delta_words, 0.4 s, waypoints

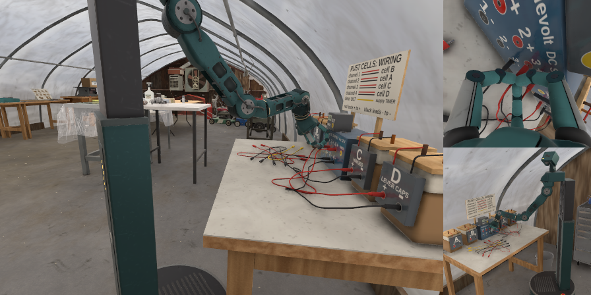R 447 227 932, 62 74 -25, 22 -47 -86, 1, tips 0 -10 137, 5 3 134, -9 5 137. Base. Camera 327, 1 25 97, 100 -2 0

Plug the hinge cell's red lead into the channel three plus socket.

R right 16 near 2 tipaway 0 close 1t500509493i492496494m512493491 B500500500
